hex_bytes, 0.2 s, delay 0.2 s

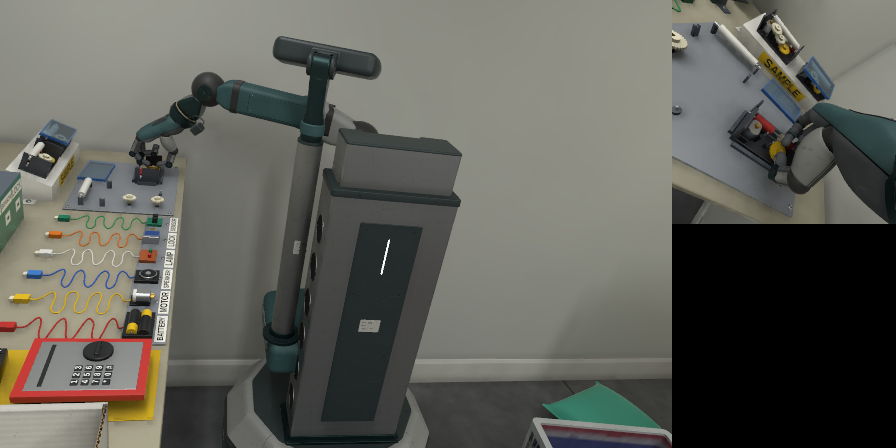R -357 492 1243, -3 99 10, -100 -2 -8, 5, tips 18 31 106, 18 59 108, 6 44 68. Base. Camera 1290, 7 41 91, 99 -16 0

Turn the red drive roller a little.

7F88007A1800800800F19800800800800800800800800800800800800
